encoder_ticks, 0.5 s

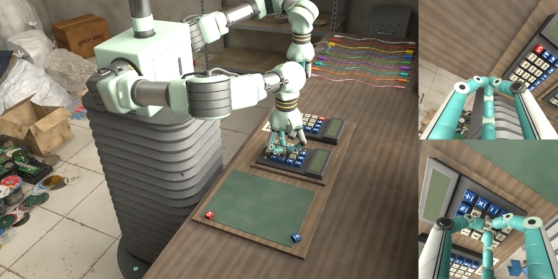R joints 103 13 -106 94 -104 90 51, 487 -9 58, 0 1 -100, -100 0 0, 17, tips 0 -15 132, 15 8 133, -15 8 133. L joints 107 61 -97 116 -117 115 -12, 425 315 122, 0 0 -100, 88 -48 -1, 0, tips 0 9 147, 6 -3 147, -7 -3 147. Torso joints 317. Base. Camera 769 -892 744, -43 70 -57, 88 47 -8
3224,2196,839,3117,860,3076,2624,17,0,-15,132,15,8,133,-15,8,133,3268,2740,943,3363,713,3356,1911,0,0,9,147,6,-3,147,-7,-3,147,317,0,0,2048

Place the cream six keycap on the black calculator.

3213,2190,827,3110,853,3069,2607,1,0,-14,132,9,7,129,-9,6,130,3268,2740,943,3363,713,3356,1911,1,0,5,145,1,0,144,-2,0,145,317,0,0,2048
